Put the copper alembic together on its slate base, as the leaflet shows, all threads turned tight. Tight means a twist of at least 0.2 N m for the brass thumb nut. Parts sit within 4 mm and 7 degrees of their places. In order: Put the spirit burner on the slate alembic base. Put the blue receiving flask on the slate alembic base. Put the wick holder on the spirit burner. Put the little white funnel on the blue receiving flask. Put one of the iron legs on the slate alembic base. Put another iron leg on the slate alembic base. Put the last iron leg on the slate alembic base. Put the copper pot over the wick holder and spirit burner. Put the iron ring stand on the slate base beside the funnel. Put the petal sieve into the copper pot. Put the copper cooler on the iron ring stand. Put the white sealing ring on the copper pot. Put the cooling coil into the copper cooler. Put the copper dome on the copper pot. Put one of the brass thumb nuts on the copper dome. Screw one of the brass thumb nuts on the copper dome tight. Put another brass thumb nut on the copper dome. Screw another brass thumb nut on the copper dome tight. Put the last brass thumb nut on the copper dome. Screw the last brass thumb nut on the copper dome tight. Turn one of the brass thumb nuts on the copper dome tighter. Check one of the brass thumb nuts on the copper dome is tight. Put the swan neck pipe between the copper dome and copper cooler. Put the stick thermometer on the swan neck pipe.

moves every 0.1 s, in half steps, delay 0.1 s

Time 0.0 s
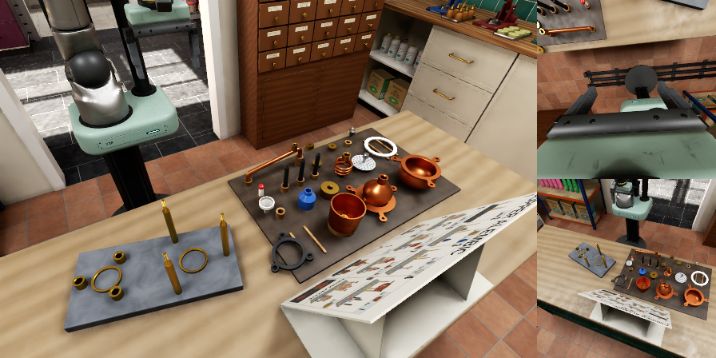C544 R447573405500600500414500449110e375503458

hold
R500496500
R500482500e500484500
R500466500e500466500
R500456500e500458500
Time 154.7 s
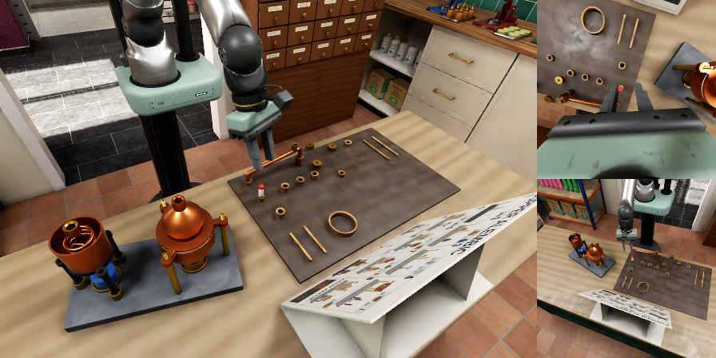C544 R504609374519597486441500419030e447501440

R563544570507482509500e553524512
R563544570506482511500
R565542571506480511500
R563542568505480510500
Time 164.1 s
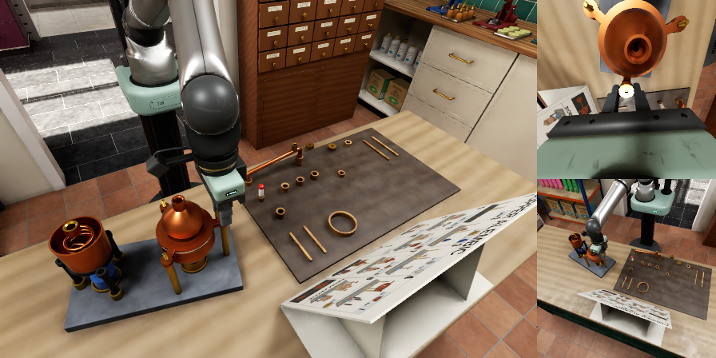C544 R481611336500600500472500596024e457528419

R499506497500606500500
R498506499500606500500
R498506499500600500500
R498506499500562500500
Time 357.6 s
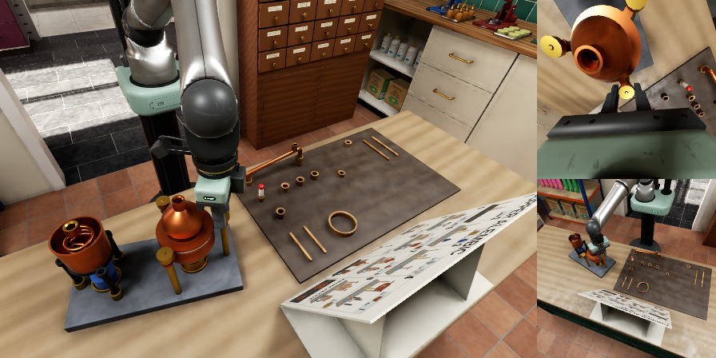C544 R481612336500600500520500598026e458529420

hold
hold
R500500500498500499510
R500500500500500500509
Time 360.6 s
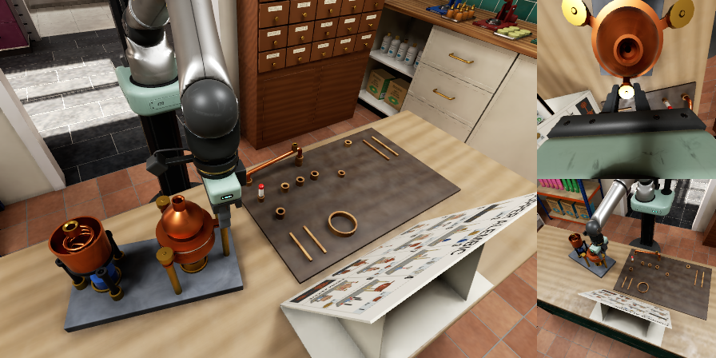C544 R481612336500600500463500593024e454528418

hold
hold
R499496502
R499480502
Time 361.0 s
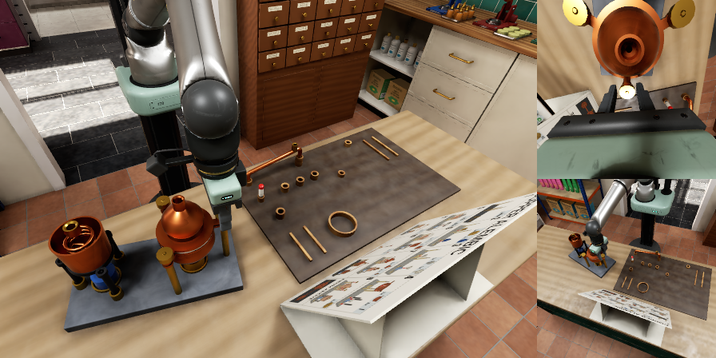C544 R481612336500600500463500593035e454528418

R500458500
R497434497500498500500
R490422492500496500500
R481420482500488500500
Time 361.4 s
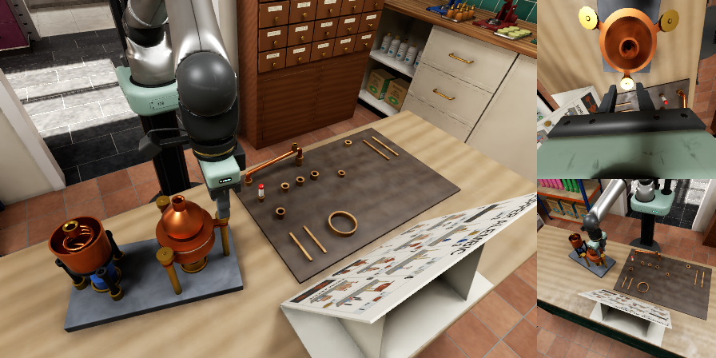C544 R480599335500600500462500592035e452524419

R472426472500480500500
R462444461500476500500
R457462457500472500500
R456482455500470500500
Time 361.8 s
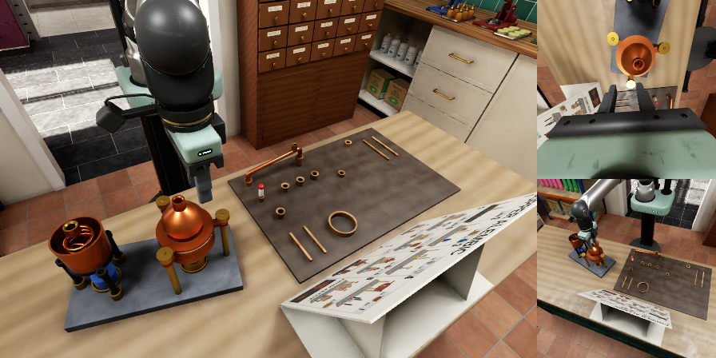C544 R472586327500600500445500584035e445527414

R456496455500470500500
R456516455500470500500
R457538455498472499500
R468562466498480499500
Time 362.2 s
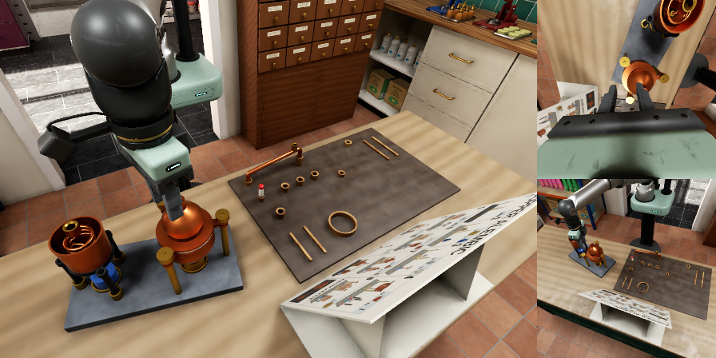C544 R462589317500600499428501569035e438539404

R481578482502488501500
R493584491502494501500
R498582495
R500562500
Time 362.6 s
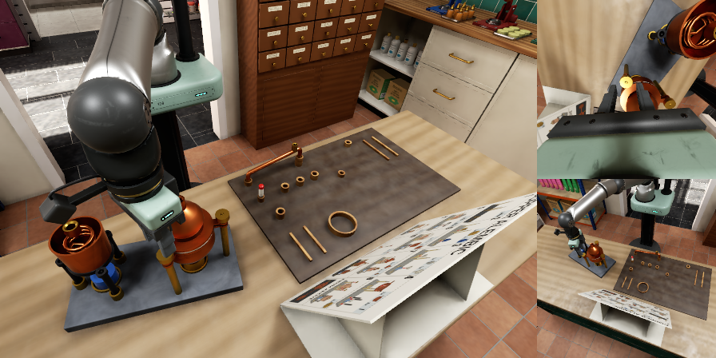C544 R460605314500600500424500565035e438544402

R500542500
R500520500
hold
hold
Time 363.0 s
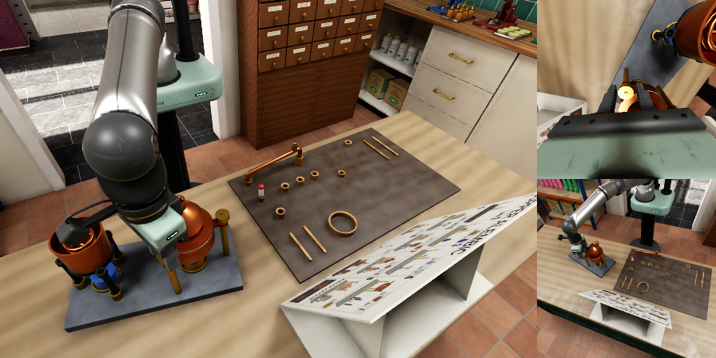C544 R459612314500600500424500565035e439545402

R500500500
R500500500500500500465
hold
hold
R499500502
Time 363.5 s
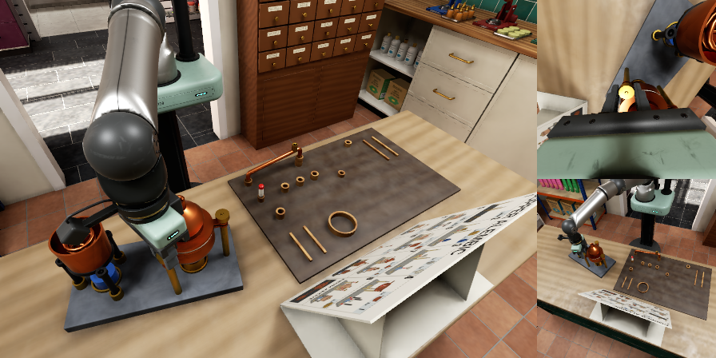C544 R460612314500600500424501565026e439545402

R499500502500504500500
R499500502500528500500
R499500502500554500500
R498500499500566500500
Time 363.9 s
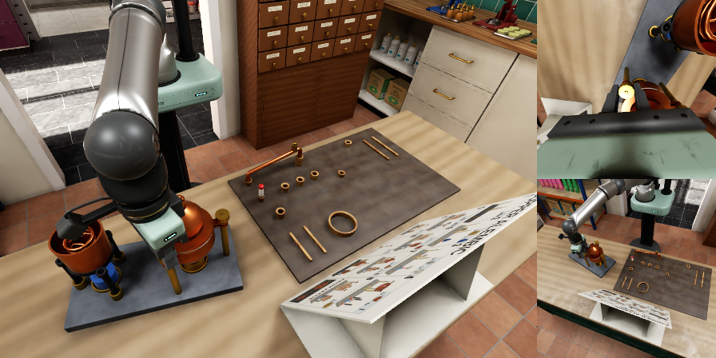C544 R460612314500600500439501579025e439545402

R496500499500562500500
R498500499500540500500
R499500502
hold
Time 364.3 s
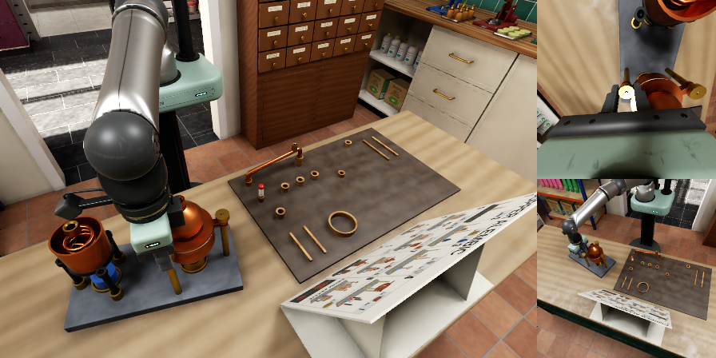C544 R460612314500600499465501594026e440545402

hold
R499500502502534501500
R499500502502562501500
R498500499500546500500
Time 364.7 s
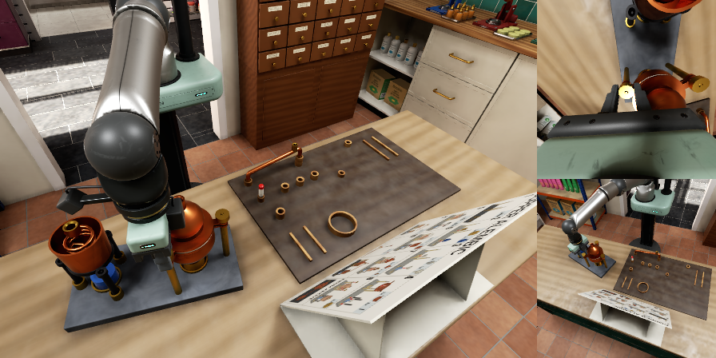C544 R460612314500600500488500599027e440546402

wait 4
R502500501
hold
hold
R502500501500532500500
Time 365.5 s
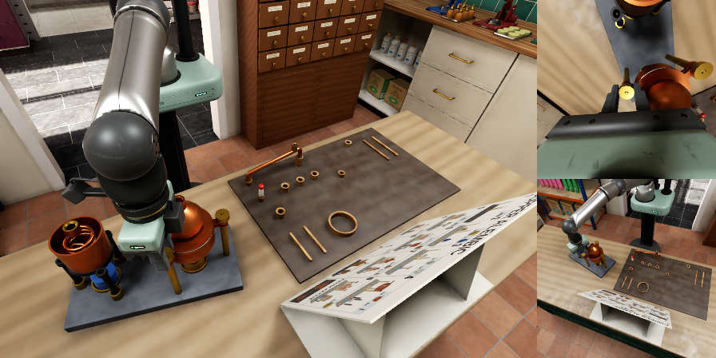C544 R459612314500600500495500600025e440546402

R502500501500560500500
R500500500500544500500
hold
hold
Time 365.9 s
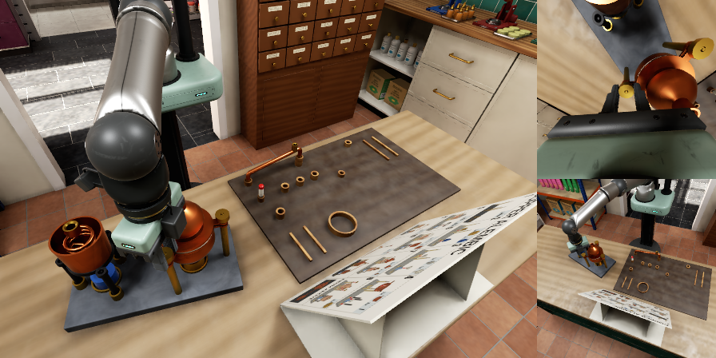C544 R460612314500600500523500597025e441546402

hold
R499500502500536500500
R499500502500564500500
R499500502500546500500
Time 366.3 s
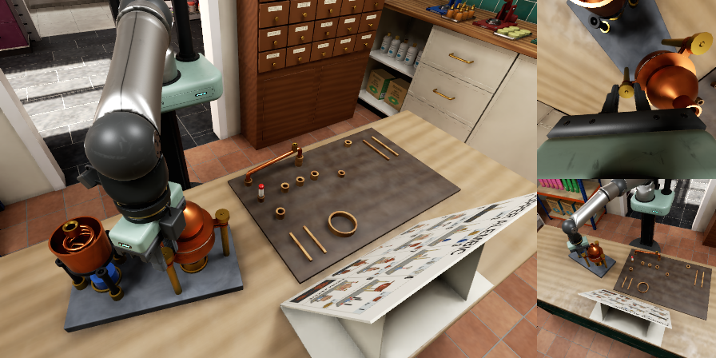C544 R460612314500600500540500592027e442546403

hold
hold
R500500500500502500510
R500500500500502500508
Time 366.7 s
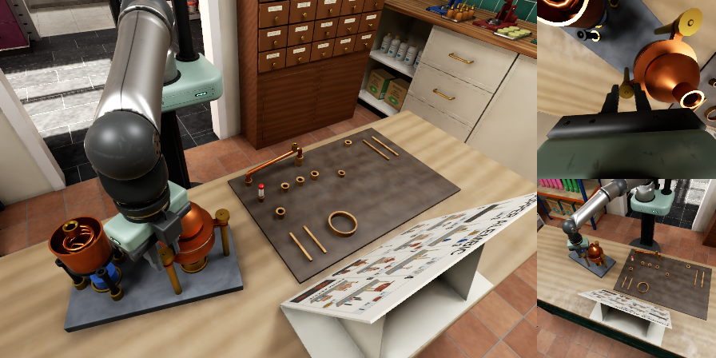C544 R460612314500600499552500586026e442546403

hold
hold
R502500501500494500500
R502500501500460500500
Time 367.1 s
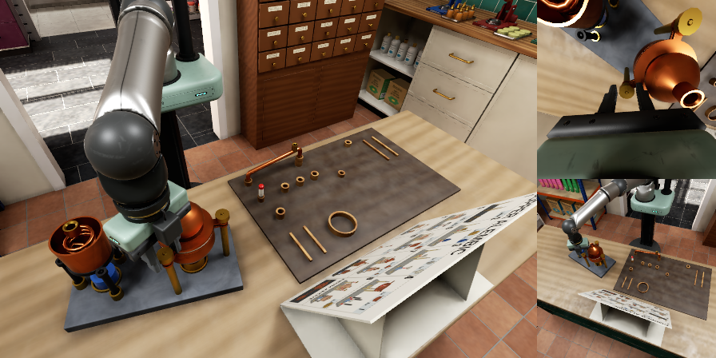C544 R460612314500600499552500585034e442546403

R500502500500426500500
R498500499500414500500
R498500499500412500500e498500499
R500500500500410500500
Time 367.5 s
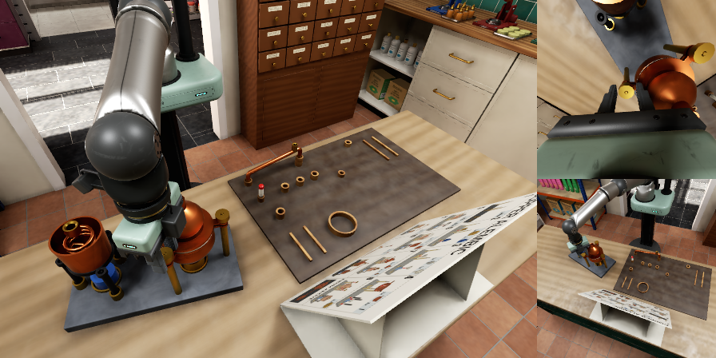C544 R460612314500600500500500600034e441546402

R501500503500416500500
R500498500500448500500
R500500500
hold
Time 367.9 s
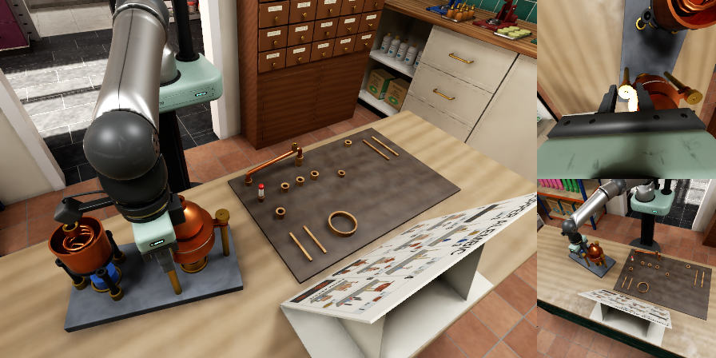C544 R460612314501600500452500588034e440546402

hold
R500500500500500500466
hold
hold
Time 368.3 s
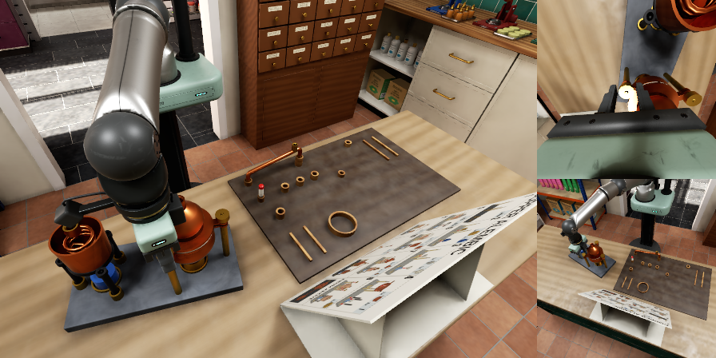C544 R460613314500600500452500588026e440546402

hold
R500500500500508500500
R500500500500544500500
R500500500500578500500
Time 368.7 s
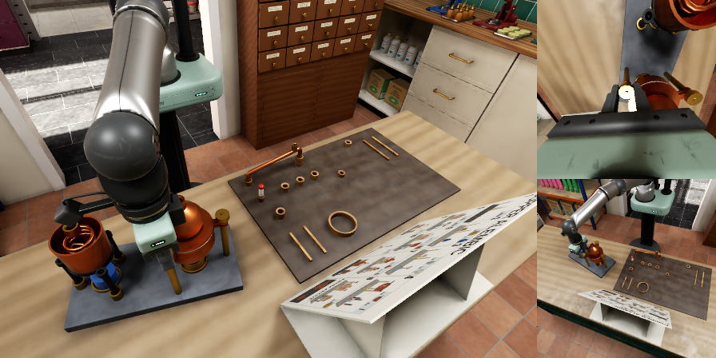C544 R460613314500600500465500594027e440546402

R500500500500558500500
R500500500500520500500
hold
hold
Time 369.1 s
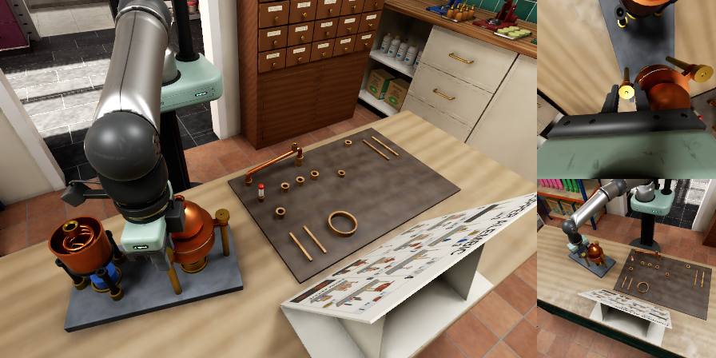C544 R460613314500600500490500600026e441546402

R500500500500534500500
R500500500500562500500
R500500500500542500500
R500500500500514500500
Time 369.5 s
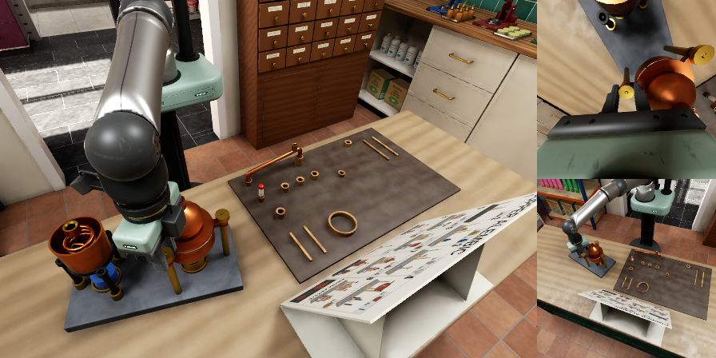C544 R460613314500600500517500599025e441546402

hold
hold
R500500500500502500510
hold
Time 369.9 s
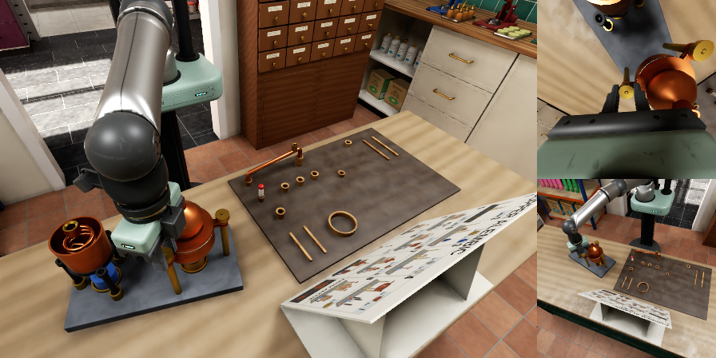C544 R460613314500600500520500598035e441546402

hold
hold
R500496500
R500480500
R500458500
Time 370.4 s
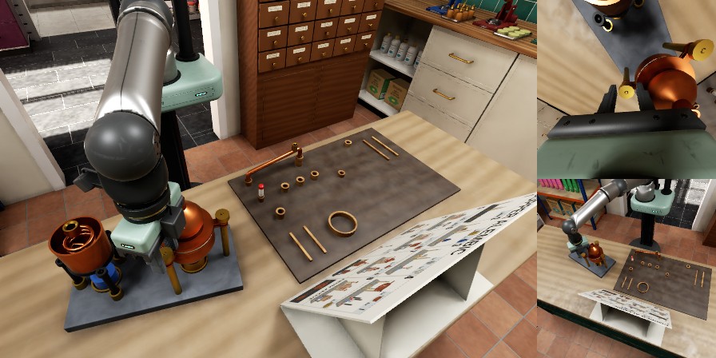C544 R460612314500600500520500598035e441546403

R499434502
R500414504500498500500
R510406519500496500500
R520414536500492500500
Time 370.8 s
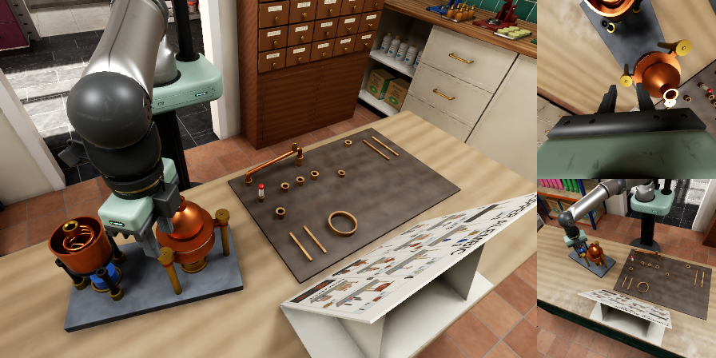C544 R460596315500600500519500598035e440540404

R531446557500486500500
R538478573502482501500
R544504584502482501500
R546524585500480500500
